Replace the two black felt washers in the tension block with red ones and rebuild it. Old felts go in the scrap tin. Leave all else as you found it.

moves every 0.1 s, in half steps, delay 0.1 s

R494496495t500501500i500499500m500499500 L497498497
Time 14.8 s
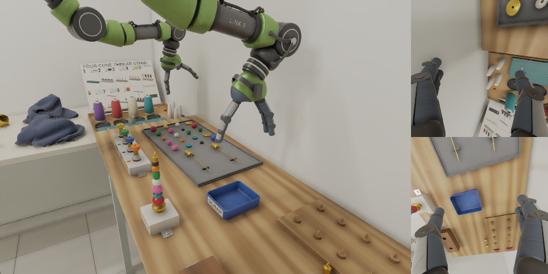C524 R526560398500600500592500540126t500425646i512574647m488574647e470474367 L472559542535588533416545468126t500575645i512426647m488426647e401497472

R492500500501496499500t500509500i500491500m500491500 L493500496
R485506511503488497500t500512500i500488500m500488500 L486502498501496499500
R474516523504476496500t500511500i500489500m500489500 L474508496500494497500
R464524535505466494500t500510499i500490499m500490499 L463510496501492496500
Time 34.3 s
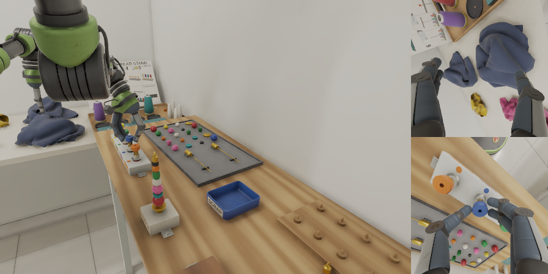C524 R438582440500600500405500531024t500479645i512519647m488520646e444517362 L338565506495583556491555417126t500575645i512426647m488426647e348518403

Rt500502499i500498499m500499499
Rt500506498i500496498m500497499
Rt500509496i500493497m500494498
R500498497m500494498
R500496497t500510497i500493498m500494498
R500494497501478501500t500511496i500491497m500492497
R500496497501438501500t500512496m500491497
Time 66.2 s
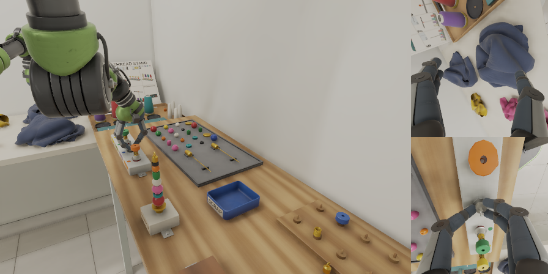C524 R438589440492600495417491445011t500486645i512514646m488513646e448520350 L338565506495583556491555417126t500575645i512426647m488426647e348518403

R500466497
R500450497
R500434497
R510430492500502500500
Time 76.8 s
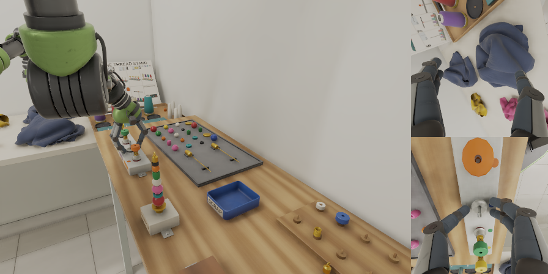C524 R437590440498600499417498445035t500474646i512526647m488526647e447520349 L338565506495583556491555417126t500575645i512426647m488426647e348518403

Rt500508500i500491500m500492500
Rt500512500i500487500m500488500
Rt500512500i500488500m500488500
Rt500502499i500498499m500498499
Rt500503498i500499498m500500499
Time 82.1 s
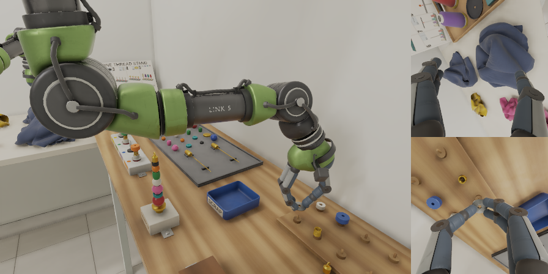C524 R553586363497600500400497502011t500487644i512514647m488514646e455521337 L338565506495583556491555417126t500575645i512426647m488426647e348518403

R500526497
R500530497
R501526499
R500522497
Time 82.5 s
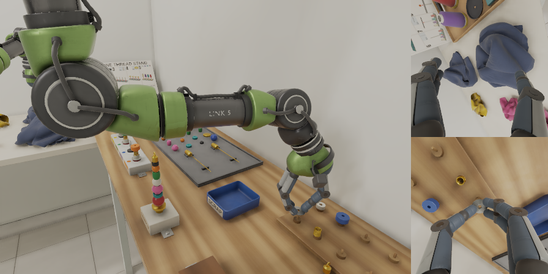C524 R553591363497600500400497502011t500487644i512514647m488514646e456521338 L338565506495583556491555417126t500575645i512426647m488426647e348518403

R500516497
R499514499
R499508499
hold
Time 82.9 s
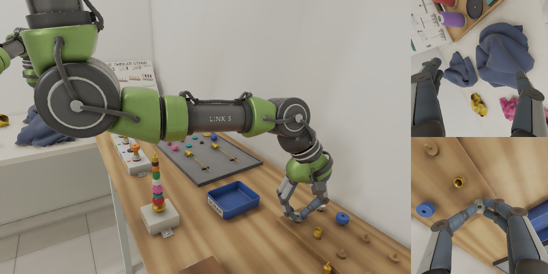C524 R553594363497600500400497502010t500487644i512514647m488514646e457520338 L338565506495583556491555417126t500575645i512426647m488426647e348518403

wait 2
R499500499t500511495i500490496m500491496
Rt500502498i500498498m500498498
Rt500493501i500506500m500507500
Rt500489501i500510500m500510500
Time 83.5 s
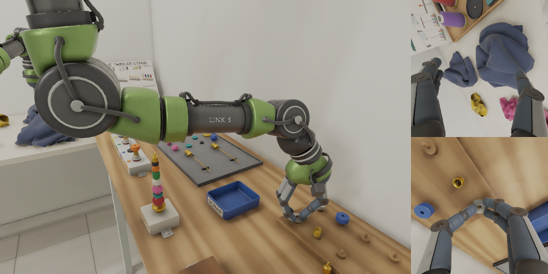C524 R553594363497600500400497502012t500486644i512514646m488515646e457520338 L338565506495583556491555417126t500575645i512426647m488426647e348518403

R500498497t500488502i500511501m500511501
R500496497i500506500m500506501
R500492497t500498500i500502500m500502500
R499486499
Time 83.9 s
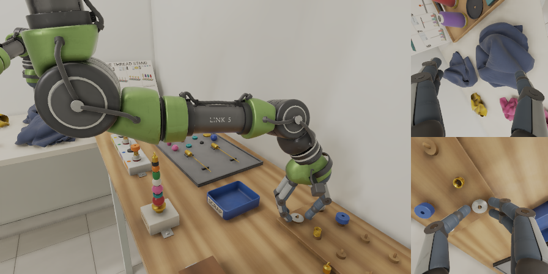C524 R553594363497600500400497502033t500474646i512524647m488524647e457520338 L338565506495583556491555417126t500575645i512426647m488426647e348518403

R499480499t500501500
R496472502
R482468511500496500500
R463466523500494500500
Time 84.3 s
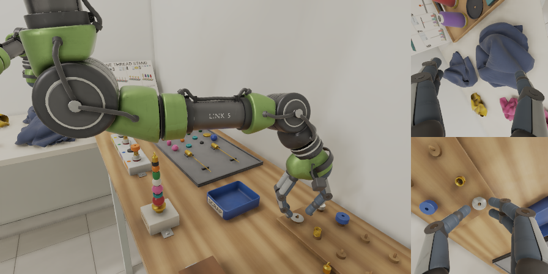C524 R553590364498600500400498502032t500475646i512524647m488524646e455521337 L338565506495583556491555417126t500575645i512426647m488426647e348518403

R433472542500490500500
R407478559501486499500
R392482570500484500500
R385484574500482500500
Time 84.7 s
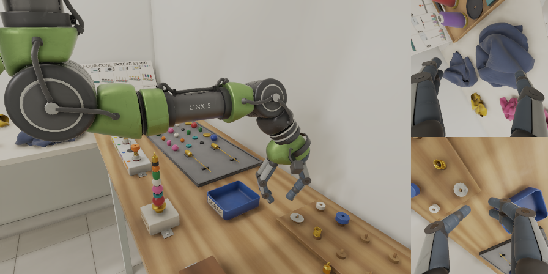C524 R539585373498600500400498494032t500475646i512524647m488524646e445520333 L338565506495583556491555417126t500575645i512426647m488426647e348518403

R385484574500484500500
R385486574500482500500
R386484573501484501500
R386486573501482501500
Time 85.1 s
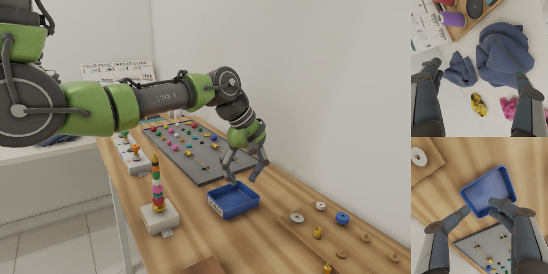C524 R519583386499600499401499484032t500475646i512524647m488524646e439519325 L338565506495583556491555417126t500575645i512426647m488426647e348518403

R385484574503482500500
R385486574501482501500
R385484577501484501500
R387484575501484501500
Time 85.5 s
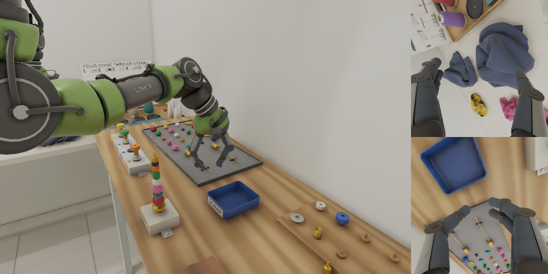C524 R499580399500600499403499474032t500475646i512524647m488524646e442519318 L338565506495583556491555417126t500575645i512426647m488426647e348518403

R385484577501482501500
R384486576501482501500
R384486576501482501500
R384486576500482503500
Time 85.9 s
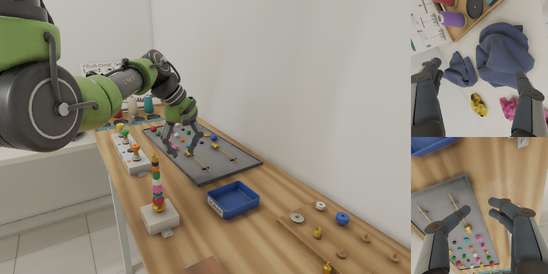C524 R479577412500600500407500464032t500475646i512524647m488524646e449519321 L338565506495583556491555417126t500575645i512426647m488426647e348518403

R385486577500482503500
R385488577500484503500
R384490576501484501500
R385492574501482501500
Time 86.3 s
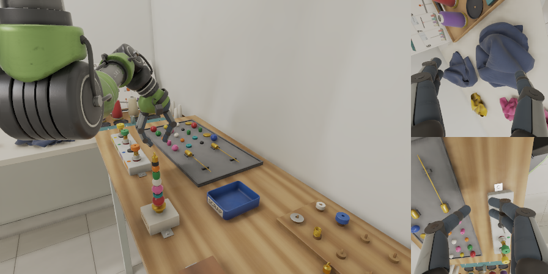C524 R459575426500600500411500455032t500475646i512524647m488524646e452521332 L338565506495583556491555417126t500575645i512426647m488426647e348518403

R386494573501482501500
R395502569500484503500
R418524553500488503500
R447548533501492501500
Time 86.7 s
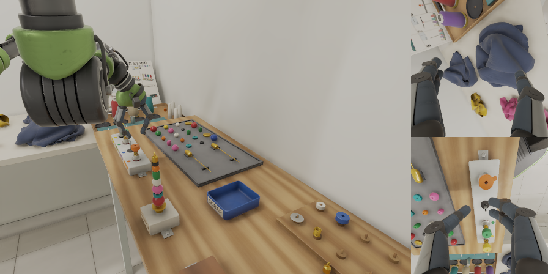C524 R440576438500600500416500446032t500475646i512524647m488524646e449520345 L338565506495583556491555417126t500575645i512426647m488426647e348518403

R474570514
R492574503
R500562500
R503542497
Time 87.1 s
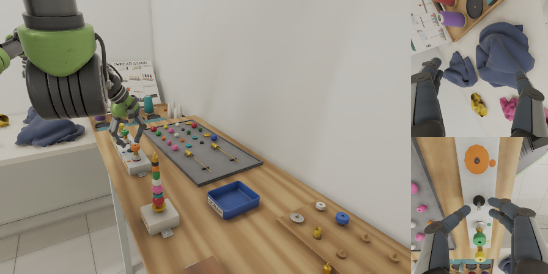C524 R437588440500600500417500445032t500475646i512524647m488524646e447520348 L338565506495583556491555417126t500575645i512426647m488426647e348518403

R501520499
hold
R500500497
hold
hold
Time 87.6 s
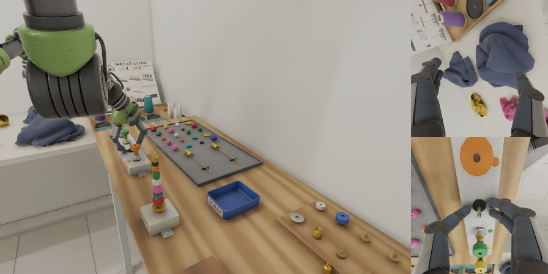C524 R437591440500600500417500445031t500475646i512524647m488524646e447520348 L338565506495583556491555417126t500575645i512426647m488426647e348518403

hold
hold
R503500497
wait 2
R501500496t500508500i500492500m500492500
Rt500512500i500488500m500489500
Rt500512500i500488500m500489500
Rt500502499i500498499m500499499
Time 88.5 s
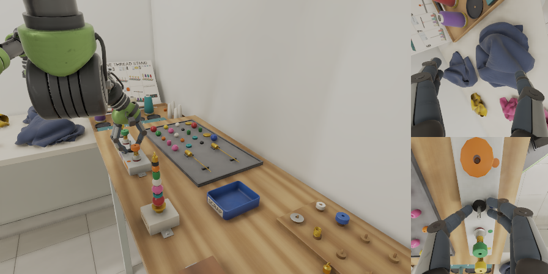C524 R437591440500600501417500445017t500483646i512516647m488517646e447520348 L338565506495583556491555417126t500575645i512426647m488426647e348518403

Rt500503498i500500499m500500499
hold
Rt500507498i500497499m500497499
Ri500496499
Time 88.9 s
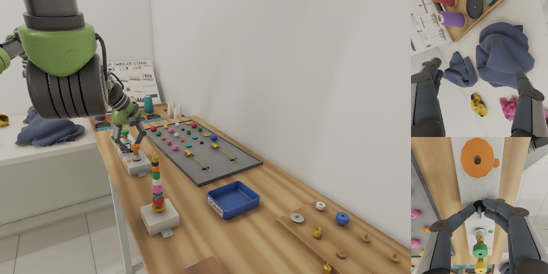C524 R437591440500600501417500445013t500484645i512514646m488515645e447520348 L338565506495583556491555417126t500575645i512426647m488426647e348518403

R500496497t500507498m500496499
R500490497t500506498i500496499m500497500
R500478497t500505498i500496499m500496499
R500460497t500506498i500496499
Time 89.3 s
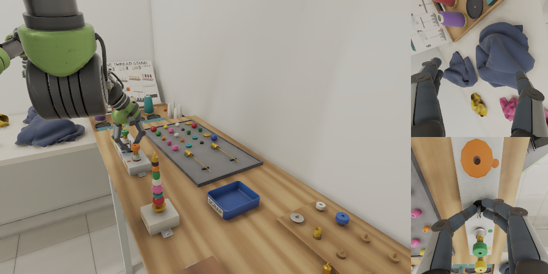C524 R437590440500600500417500445008t500487644i512512646m488513645e448520348 L338565506495583556491555417126t500575645i512426647m488426647e348518403

R500442497
R500428497
R511426491500502500500
R526438480500504500500
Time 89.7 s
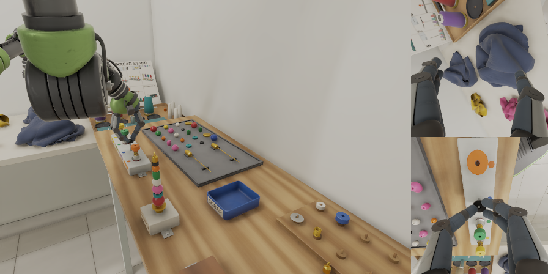C524 R437579439500600501417500445008t500488644i512512646m488513645e448520346 L338565506495583556491555417126t500575645i512426647m488426647e348518403

R552460460499510501500
R578482441499516501500
R599498425499522499500
R610508416499524499500
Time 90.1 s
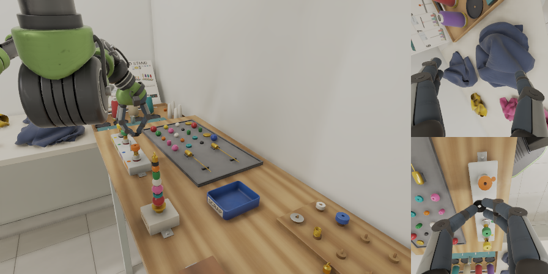C524 R449574431499600500412499452008t500488644i512513646m488513645e451521338 L338565506495583556491555417126t500575645i512426647m488426647e348518403

R612510415500524500500
R612510415500524500500
R612510415500524497500
R612512415500524497500
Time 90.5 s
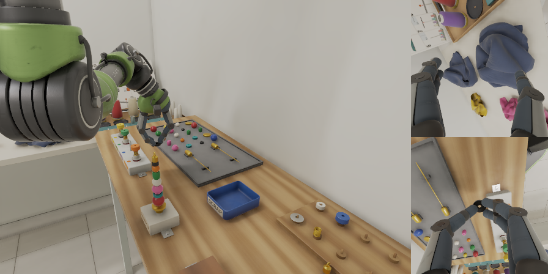C524 R469576417499600500406499465008t500488644i512513646m488513645e451520324 L338565506495583556491555417126t500575645i512426647m488426647e348518403

R612512415500524497500
R612512415499524499500
R612512415499524499500
R613512416500524497500
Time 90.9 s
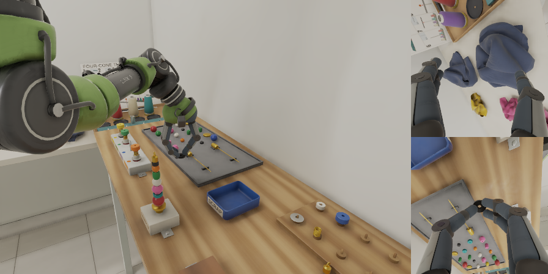C524 R488578402499600500402499479008t500488644i512513646m488513645e445518317 L338565506495583556491555417126t500575645i512426647m488426647e348518403

R612512415500524497500
R613512416500524497500
R609516418499524499500
R602524422499522499500
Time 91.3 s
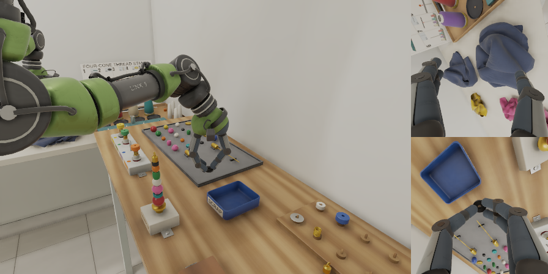C524 R507580388499600500400499494008t500488644i512513646m488513645e438518319 L338565506495583556491555417126t500575645i512426647m488426647e348518403

R582530439500518497500
R552536460500512497500
R526532480
hold
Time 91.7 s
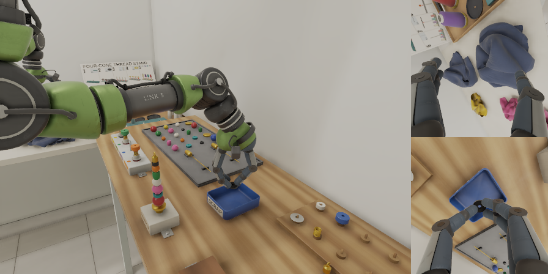C524 R518586380499600500400499502008t500488644i512513646m488513645e437519323 L338565506495583556491555417126t500575645i512426647m488426647e348518403

hold
hold
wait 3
R500500500
hold
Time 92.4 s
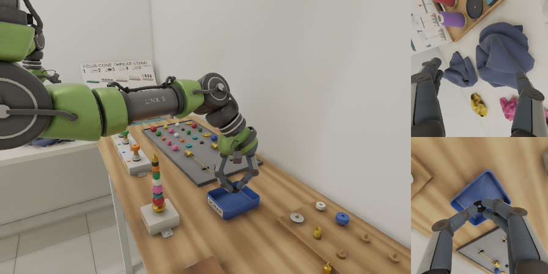C524 R519587380500600500400500502008t500488644i512513646m488513645e437519324 L338565506495583556491555417126t500575645i512426647m488426647e348518403

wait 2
R499510499
R497522500
R497538500
R496548502
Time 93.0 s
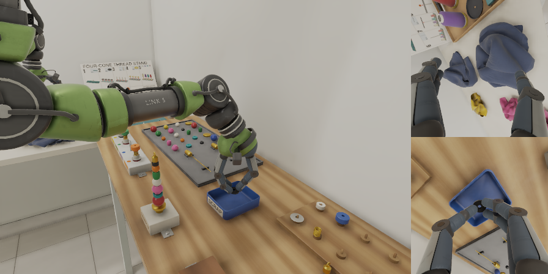C524 R518589380500600500400500502008t500488644i512513646m488513645e438519324 L338565506495583556491555417126t500575645i512426647m488426647e348518403

R497544500
R499534499
R500518497
hold
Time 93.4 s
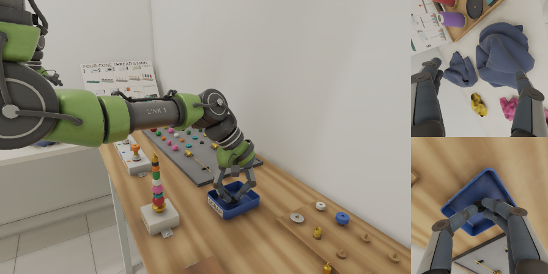C524 R518596380500600500400500502008t500488644i512513646m488513645e439519325 L338565506495583556491555417126t500575645i512426647m488426647e348518403

hold
hold
R499500499
Rt500502499i500499499m500499500
Rt500494500i500505500m500505500
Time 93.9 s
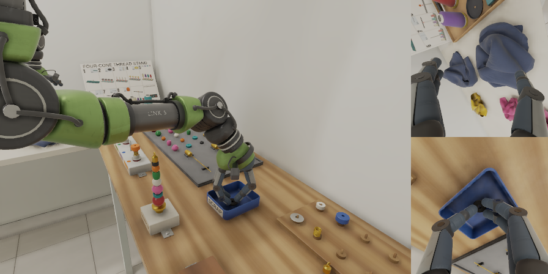C524 R518597380500600500400500502008t500488644i512513646m488513645e439519325 L338565506495583556491555417126t500575645i512426647m488426647e348518403

R501498499t500489501i500509501m500509501
R501492499i500510501m500509501
R500482497t500493501
R500468497i500503500
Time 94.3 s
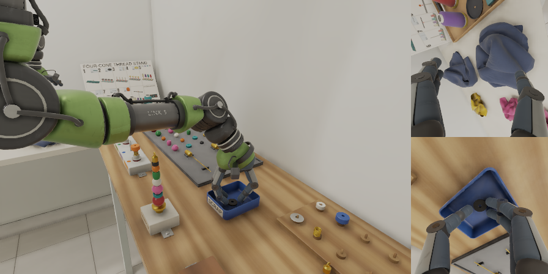C524 R518596380500600500400500502027t500478645i512522647m488521646e438519325 L338565506495583556491555417126t500575645i512426647m488426647e348518403

R501458496
R513452485500502500500
R528454469500506500500
R549464445500510500500
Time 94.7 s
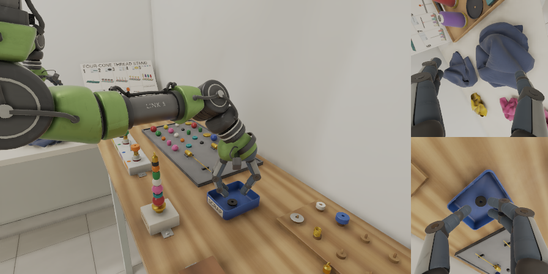C524 R520588378500600500400500503029t500477645i512522647m488522646e437519324 L338565506495583556491555417126t500575645i512426647m488426647e348518403

R568476424500514500500
R583486411500516500500
R587490403500518500500
R588492402500518500500
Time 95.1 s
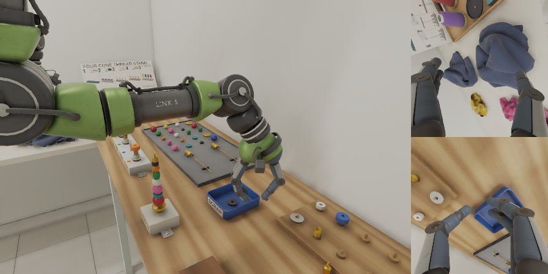C524 R533585365499600501401499512029t500477645i512522646m488522646e438520330 L338565506495583556491555417126t500575645i512426647m488426647e348518403

R588492402499518499500
R587492403499518499500
R587492403499516499500
R587492403499516499500
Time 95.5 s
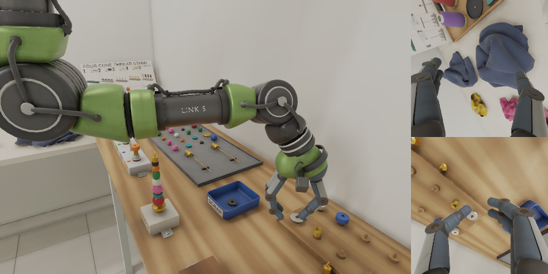C524 R548584348499600501403499523029t500477645i512522646m488522646e447521335 L338565506495583556491555417126t500575645i512426647m488426647e348518403

R587490403499518499500
R587490403497518500500
R587490403500518500500
R587492403499518499500
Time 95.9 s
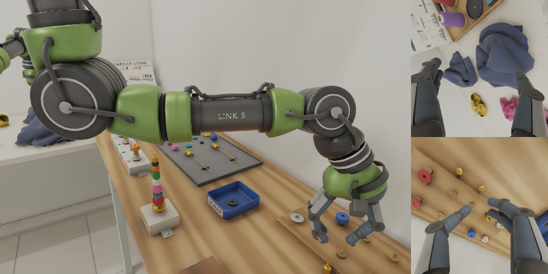C524 R564582331499600500406499533029t500477645i512522646m488522646e462520336 L338565506495583556491555417126t500575645i512426647m488426647e348518403

R586492405499518499500
R579500412499516499500
R568510424499514499500
R544522448
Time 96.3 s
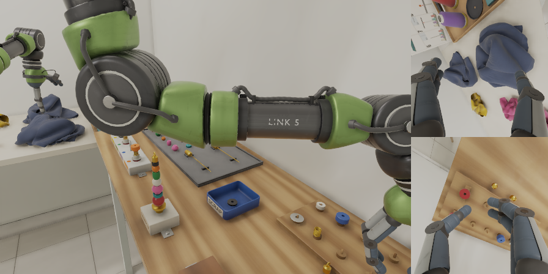C524 R578583316499600500409499542029t500476645i512522646m488522646e477517333 L338565506495583556491555417126t500575645i512426647m488426647e348518403

R523526472
R507520490500502500500
hold
hold
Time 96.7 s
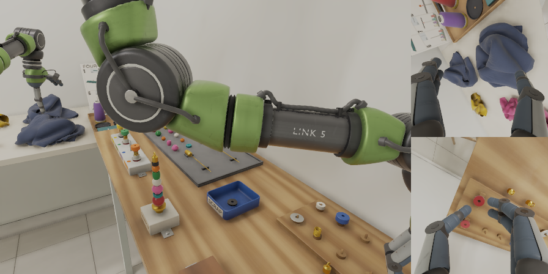C524 R582586313499600500410499544029t500476645i512522646m488522646e482515332 L338565506495583556491555417126t500575645i512426647m488426647e348518403

hold
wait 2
R500506500
R500516500
R500528500
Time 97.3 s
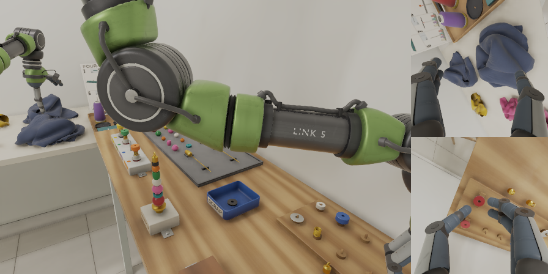C524 R582587313499600500410499544029t500476645i512522646m488522646e482515332 L338565506495583556491555417126t500575645i512426647m488426647e348518403

R499534501
R499530501
R499522501
hold
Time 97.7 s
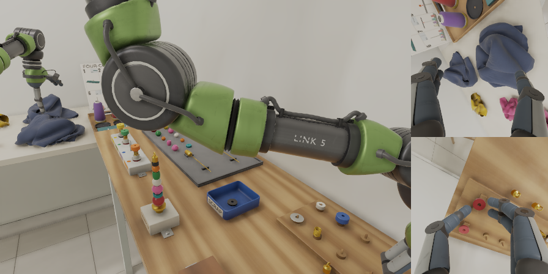C524 R582593313499600500410499544029t500476645i512522646m488522646e484515332 L338565506495583556491555417126t500575645i512426647m488426647e348518403

hold
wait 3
R497498497
R496498499
hold
